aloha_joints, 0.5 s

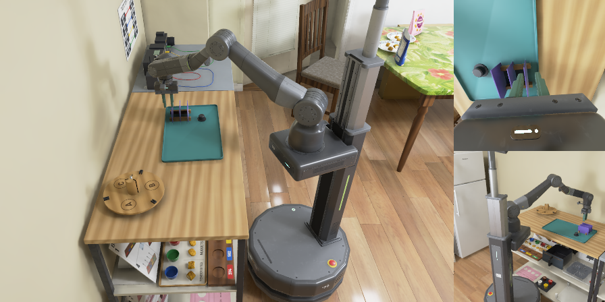R joints 45 69 40 1 71 63, 522 -542 105, 0 2 -100, 95 -30 0, 24. Torso joints 539. Base. Camera 834 1045 1089, -29 -72 -63, -93 37 0
[0.778, 1.213, 0.693, 0.014, 1.243, 1.093, 0.22, 0.539, 0.000, 0.000, 0.000]

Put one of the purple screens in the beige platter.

[0.826, 1.257, 0.627, 0.005, 1.257, 1.034, 0.22, 0.539, 0.000, 0.000, 0.000]
